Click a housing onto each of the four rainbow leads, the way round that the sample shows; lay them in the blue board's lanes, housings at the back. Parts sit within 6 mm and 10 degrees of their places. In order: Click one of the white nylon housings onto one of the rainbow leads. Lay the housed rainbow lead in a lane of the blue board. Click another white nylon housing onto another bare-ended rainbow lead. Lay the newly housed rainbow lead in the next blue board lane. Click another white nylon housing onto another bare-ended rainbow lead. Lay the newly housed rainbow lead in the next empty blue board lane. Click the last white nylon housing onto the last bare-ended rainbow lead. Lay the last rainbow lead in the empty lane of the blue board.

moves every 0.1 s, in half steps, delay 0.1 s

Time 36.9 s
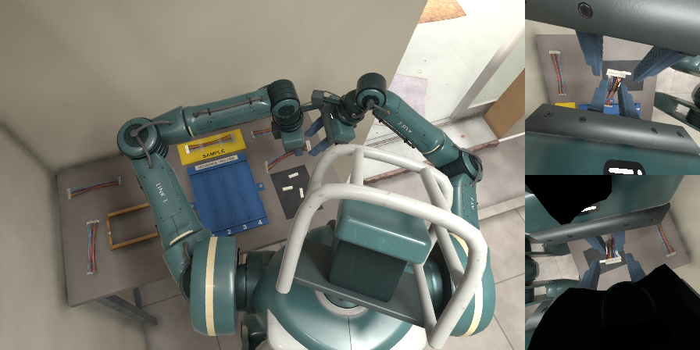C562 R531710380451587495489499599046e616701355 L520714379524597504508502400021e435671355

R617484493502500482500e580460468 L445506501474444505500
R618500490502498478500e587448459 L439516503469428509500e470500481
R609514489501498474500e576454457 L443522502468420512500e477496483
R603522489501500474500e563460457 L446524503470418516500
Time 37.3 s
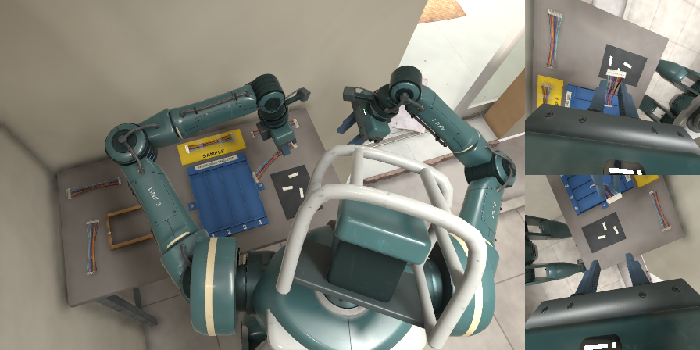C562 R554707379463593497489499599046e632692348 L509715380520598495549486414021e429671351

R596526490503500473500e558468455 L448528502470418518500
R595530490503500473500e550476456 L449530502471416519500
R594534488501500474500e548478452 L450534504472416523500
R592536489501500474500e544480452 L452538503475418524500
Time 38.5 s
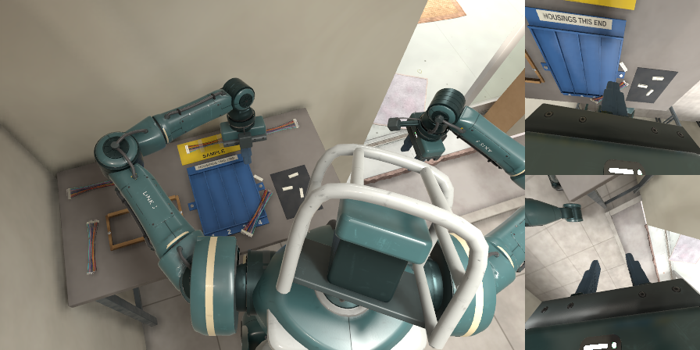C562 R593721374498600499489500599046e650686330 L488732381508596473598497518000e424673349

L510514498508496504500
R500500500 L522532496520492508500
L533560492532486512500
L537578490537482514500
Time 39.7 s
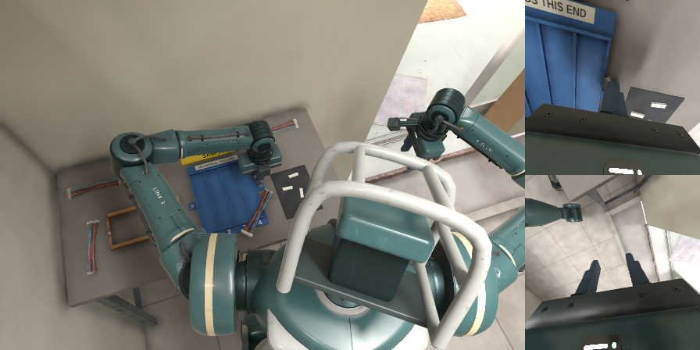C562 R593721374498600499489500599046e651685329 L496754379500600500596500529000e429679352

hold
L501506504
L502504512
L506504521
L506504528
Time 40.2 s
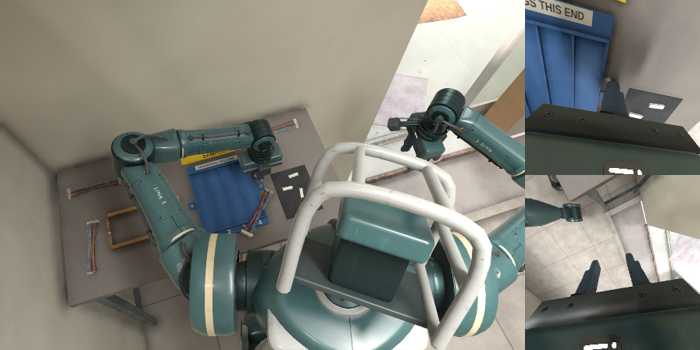C562 R593721374498600499489500599046e651685329 L497754381500600500596500530000e429679353

L508506533
L509506535
L508506533
L506504528
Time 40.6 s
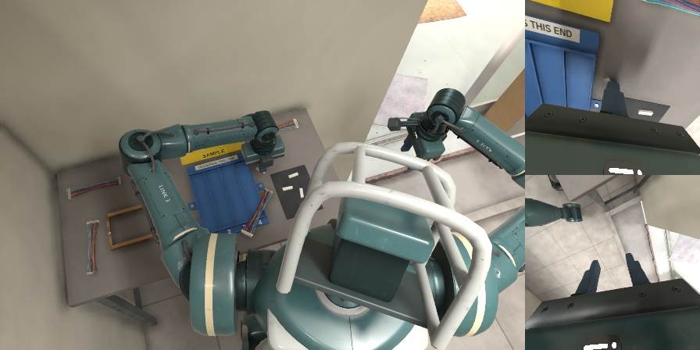C562 R593721374498600499489500599046e651685329 L498754387500600500596500530000e433680355

L504502516
L500498506
L501482502
L501466502
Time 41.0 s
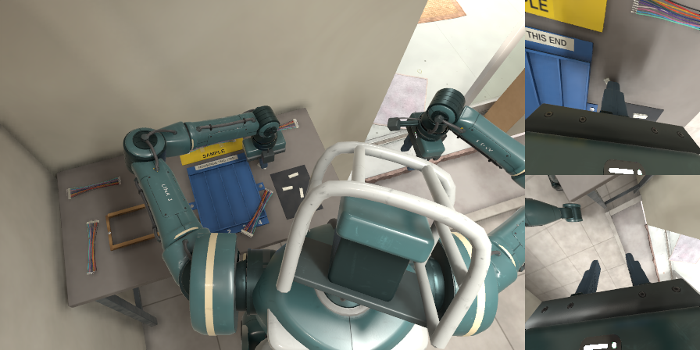C562 R593721374498600499489500599046e651685329 L499753390500600499596500530000e434680356

L501470502
hold
hold
hold
L500480489499506503500
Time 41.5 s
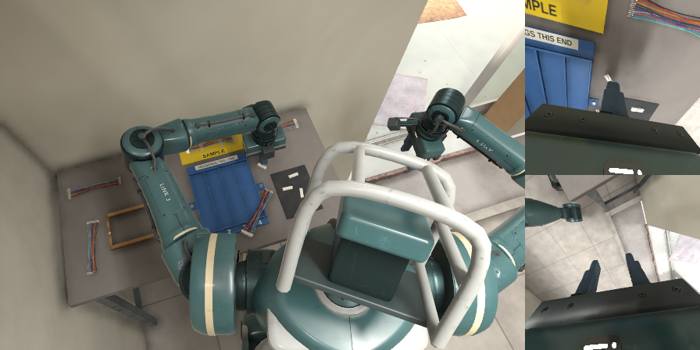C562 R593721374498600499489500599046e651685329 L499749390500600500596500529000e434678356

L503460473498518505500e499472498
L507450450493546509500e504466500
L510456430485572512534e515470505
L511468421481582513500e522478509
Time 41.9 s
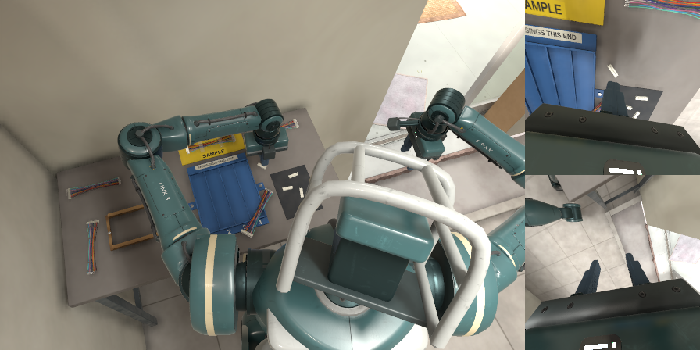C562 R593721374498600499489500599046e651685329 L500741382495600497600505507000e435672356

L509482426481578511500
L507500444484556508500
L504512464491530503500
L502514482494512502500
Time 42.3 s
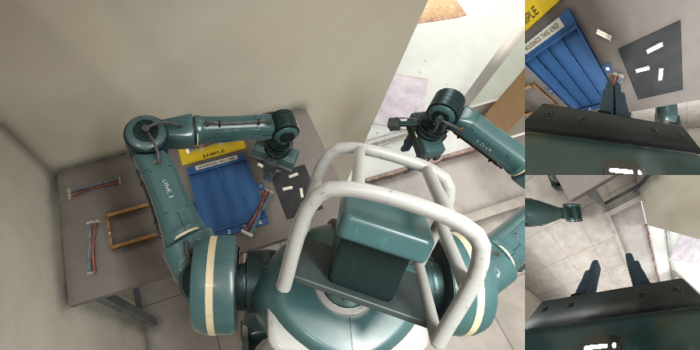C562 R593721374498600499489500599046e651685329 L502738369485598490591510459010e439671357

hold
hold
hold
hold
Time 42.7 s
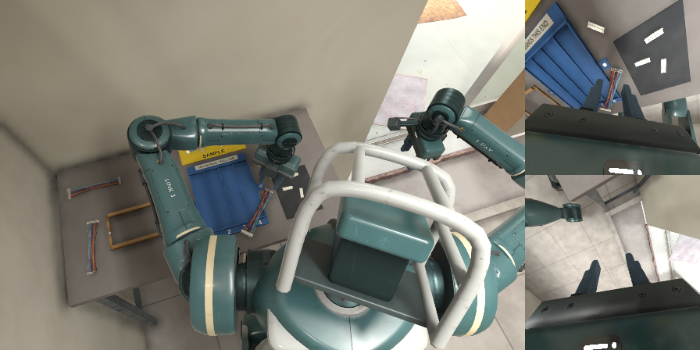C562 R593721374498600499489500599046e650685329 L502740368484598489589510456034e439672358

hold
Re499510503 L500512500502500499500
L501526497504498499500
L501540497505498496500
L504548499505498496500
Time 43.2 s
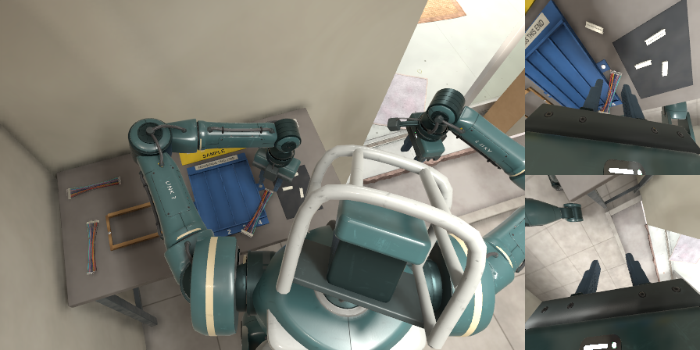C562 R593721374498600499489500599046e650687330 L502744367485598491590510457034e438675358

L501546497
L502534499502500499500
L500522500
L500516500
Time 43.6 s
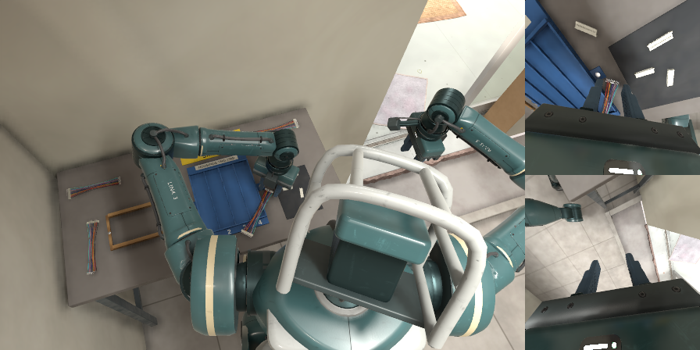C562 R593721374498600499489500599046e650687330 L503752367486599493590510458034e439679358

L500510500
L500506500
hold
hold
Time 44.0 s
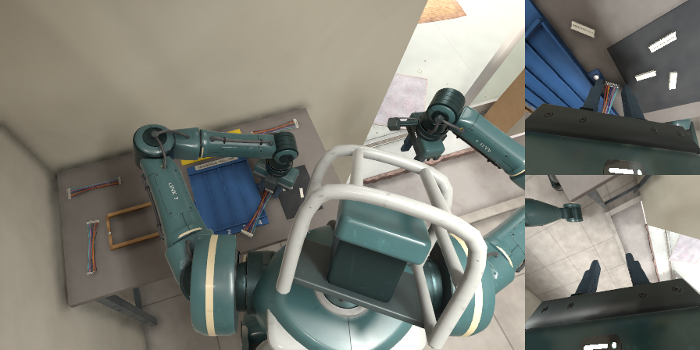C562 R593721374498600499489500599046e650687330 L503754367486599493590510458034e439680358

L500502500
L500504500500500500466
hold
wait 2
L498500501
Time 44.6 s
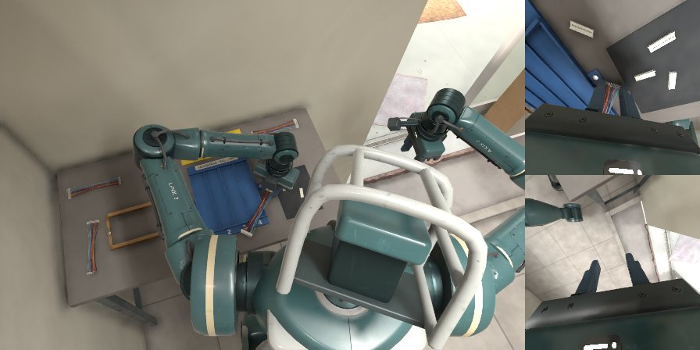C562 R593721374498600499489500599046e650687330 L503754367486599493590509458024e439680358

L498492501
R498500501 L498476501
R488496507498506505500 L504448505500504496500
R474494512494514513500 L509424512502514489500e483462489
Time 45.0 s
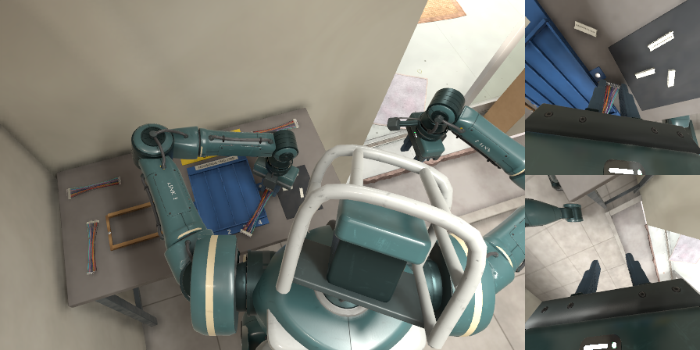C562 R592721375496600499490501600046e650687330 L503749367487599493590509457024e438678358

R455494521486534531500 L516420520505534473500e462468478
R442496528476550545500 L522428524510554458500e445484467
R437498532466560553500 L523442528517564453500
R437498530459560551500 L523454528523564453500
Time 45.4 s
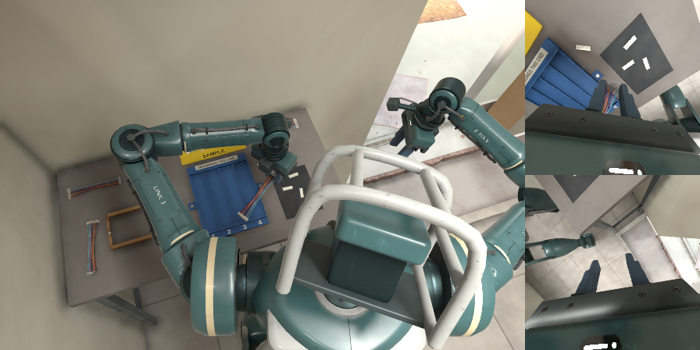C562 R581720380467594489520518596046e648690333 L507733372511599501570493429024e428674352

R438500528452556550500 L522464526528564455500
R438500528448552549500 L522468524533562456500
R440500527443548547500 L522470526540560457500
R441500526438542545500 L522472524545558460500
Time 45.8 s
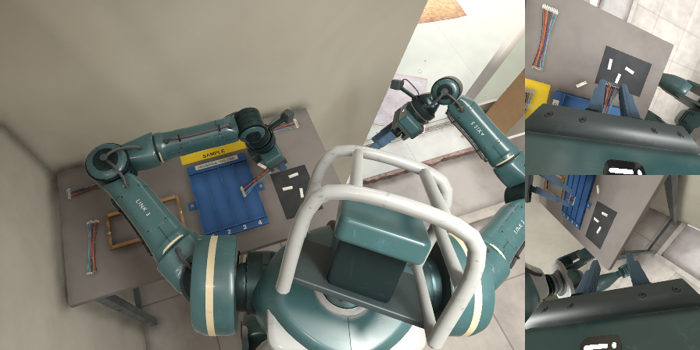C562 R568720386431569478539561569046e644698336 L511726378544589511530497405024e417680343

R440500527433536544500 L522474524550554462500e464528462
R438500528431530543500 L524476525554550463500e470532464
R437500526428524542500 L526478524560546465500e475534469
R434500524424518541500 L526480524562544466500e485538476
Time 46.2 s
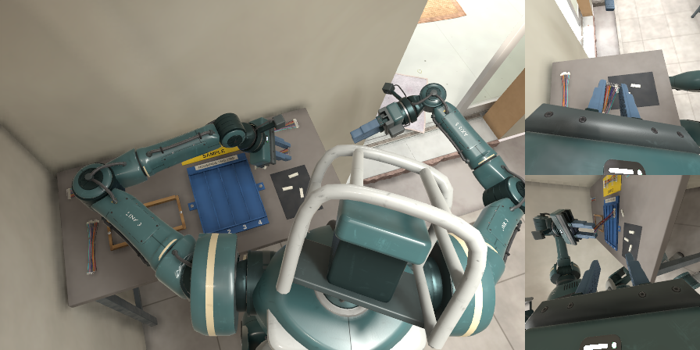C562 R557720391411536472529592527046e639705338 L515721382568570520500527404024e412685337

R431500526421510540500 L527480526567540467500
R427498527423504539500 L528480530569532468500
R419496524429498537500 L533484530566526471500
R416494521437494532500 L538486528561520475500
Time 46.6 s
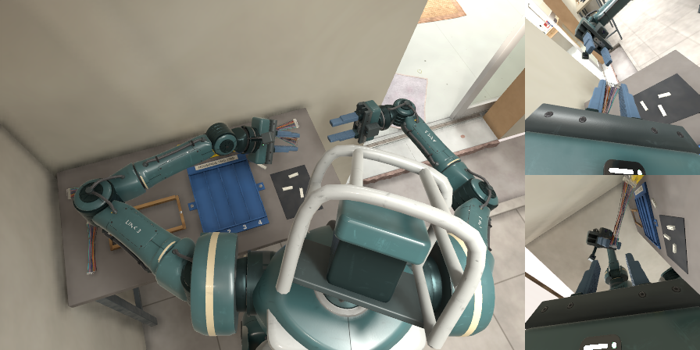C562 R540720397405487471498593464046e621720344 L522716389589538527489574434024e410697333

R430494511463494520500 L533492524539510485500
R452494503486498507500 L525498514517504494500
R476494498 L515498505
R491498499500500500500
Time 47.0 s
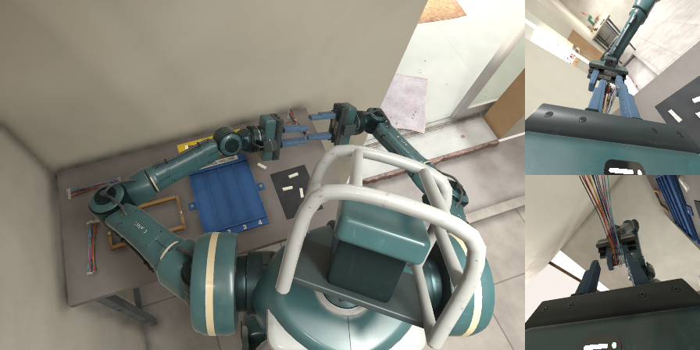C562 R529719398408473472491585448046e611724347 L527716392592526528491585448024e414704335

hold
hold
R497508499503504501494
R493516498505508502500
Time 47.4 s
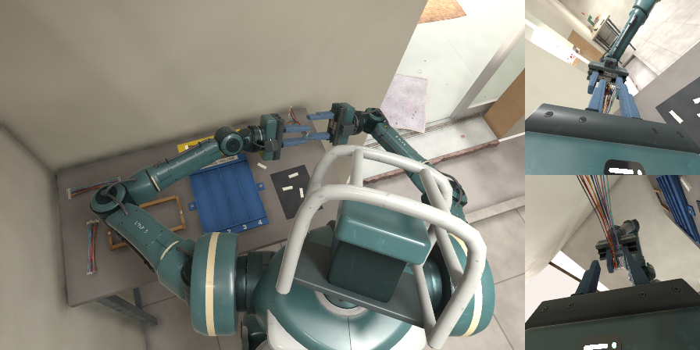C562 R528720398408473472490585449046e611724347 L527715392592527528491585448024e414704335

R486512497505508502500
R483500496
R486494497
R491496499
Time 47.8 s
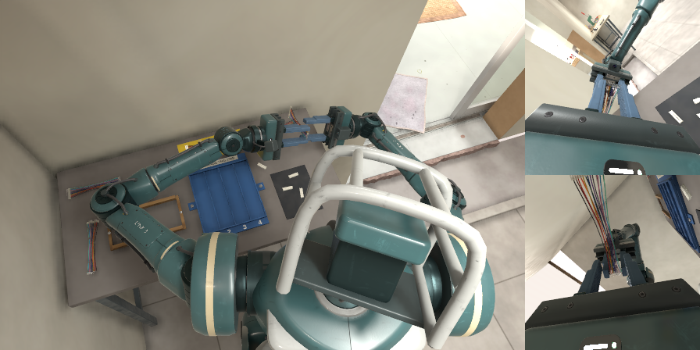C562 R525721397407472475488586451040e611726345 L527716392592527528491585448024e414704335

hold
hold
R500500500500500500460
hold
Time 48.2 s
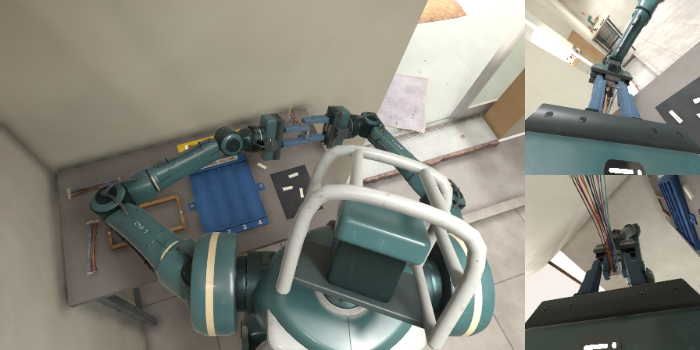C562 R524721397407473475488586451034e610726346 L527716392592527528491585448024e414704335

hold
hold
hold
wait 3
L500502500500500500522
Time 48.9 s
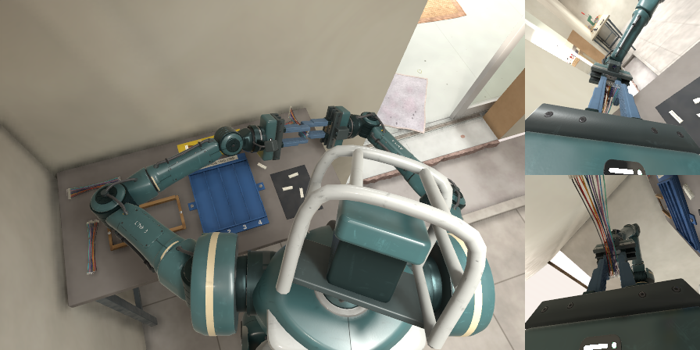C562 R524721397407473475488586451021e610726346 L527715392592527528491585448024e414704335

hold
hold
hold
hold
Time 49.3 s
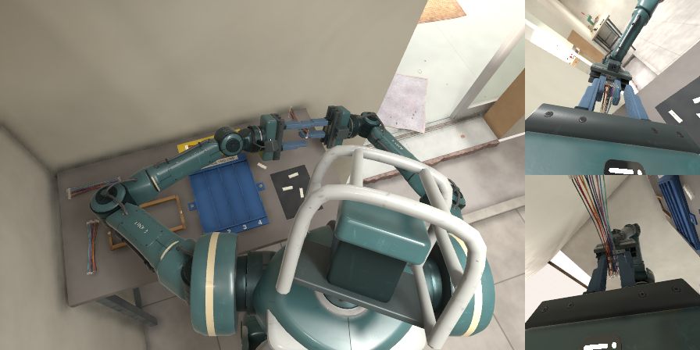C562 R524720397407473475488586451021e610726346 L527716392592527528491585448046e414704335

hold
L490498495
L474496488501500502500
L460502474503504518500e470462477
L455514459505508547500e472430489
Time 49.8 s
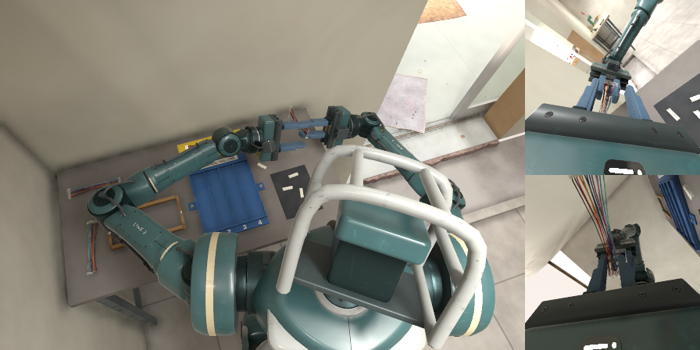C562 R524721397407473475488586451021e610726346 L524716391592528528489585449046e411701332

L462524455506512568493e488426509
L474532459505516575500e512440532
L484536463503520576500e535448553
L489538466501524577500e558450570
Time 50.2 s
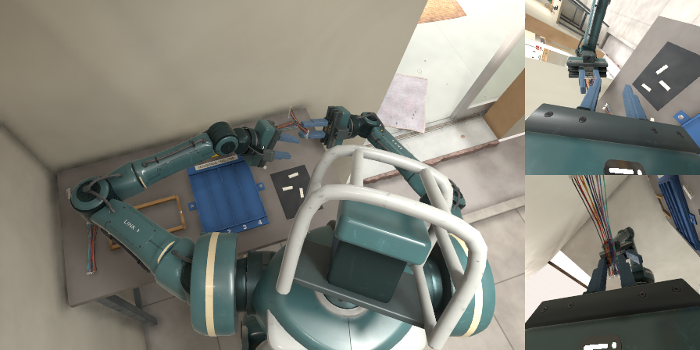C562 R524720397407473475488586451021e610725346 L517721381571567521447571454039e412688337

L494542466496526576500
L496544467494528575500
L500550466491530572500
L502558465488528566500
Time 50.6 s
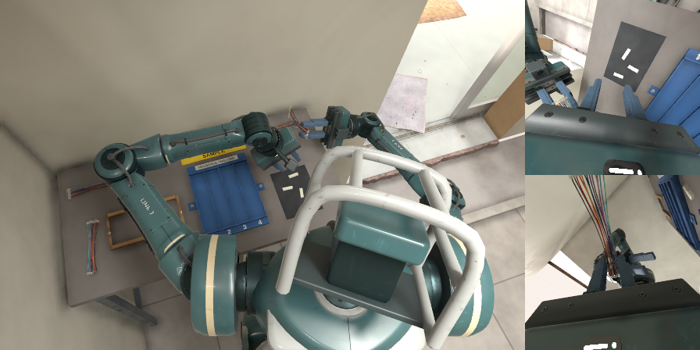C562 R524720397407473475488586451021e611726346 L516730374529595509411530467039e430679353

L502556471489522551500
L500546483493512526500
L499530492496504508500
L499514498
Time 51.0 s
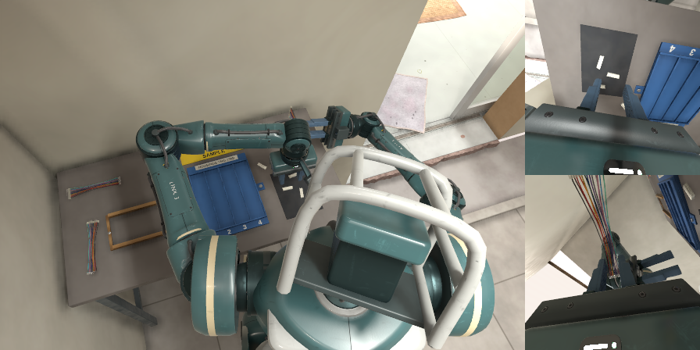C562 R525721397407473475488586451021e611726346 L517740369500600500402500478039e442680360

L502504499500500500500
hold
hold
L500510500e500496500
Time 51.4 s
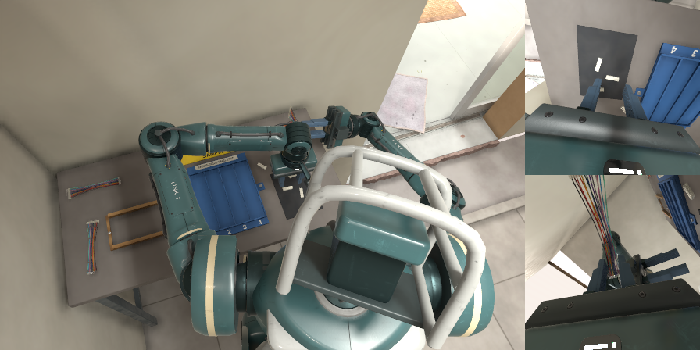C562 R524721397407473475488586451021e611726346 L517741369500600500402500478039e443680360

L498522501
L498538501
L498548501
L500542500
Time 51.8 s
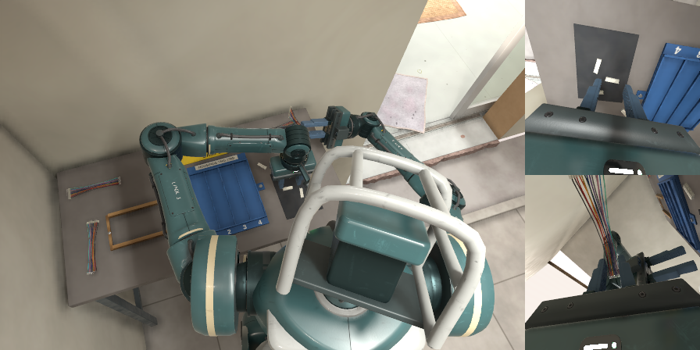C562 R524721397407473475488586451021e611726346 L517747369500600500402500478039e443683360

L500530500
L500520500
L500512500
L500506500
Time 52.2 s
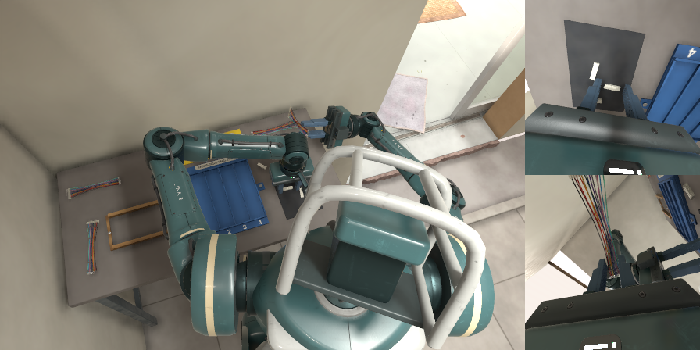C562 R524721397407473475488586451021e611726346 L517753369500600500402500478039e443686360

L500504500
hold
hold
hold
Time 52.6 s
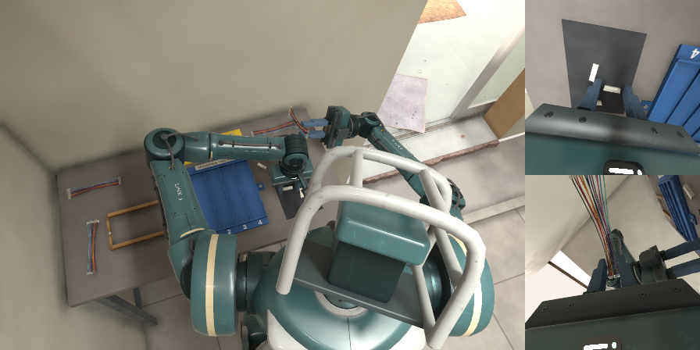C562 R524721397407473475488586451021e611726346 L517754369500600500402500478039e443686360

L500500500
L500502500500500500461
hold
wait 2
L500498500
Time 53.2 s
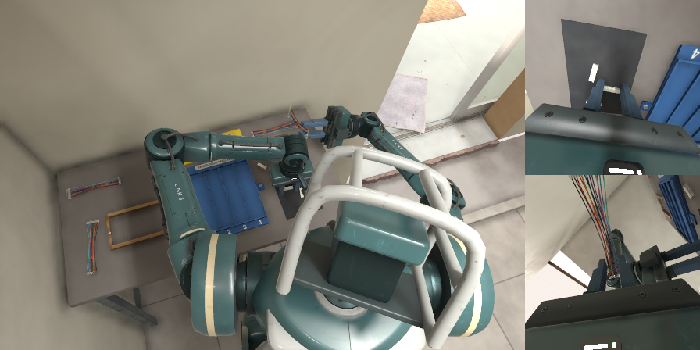C562 R524721397407473475488586451021e611726346 L517754369500600500402500478030e443686360

L500488500
L500472500
R502500499 L501448502499498498500
R506500498497502499500 L499426503499496492500
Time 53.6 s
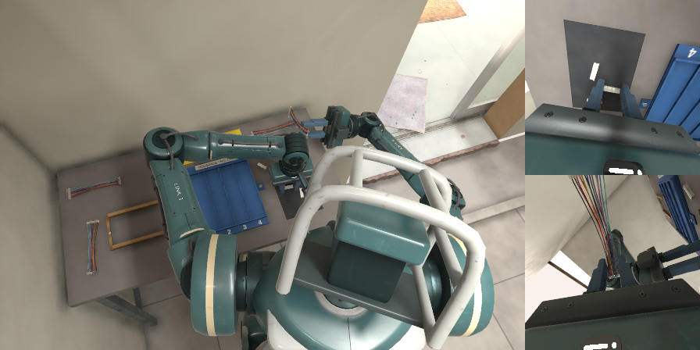C562 R524721397407473475488586451021e611726346 L517750369500600500402500478030e443684360

R509502497492506496500e525496486 L498404507495490470500
R513502495487510494500 L499392509489484448500
R515504494484514491500 L500396513484478433500
R514506493481516490500 L502410512478476425500
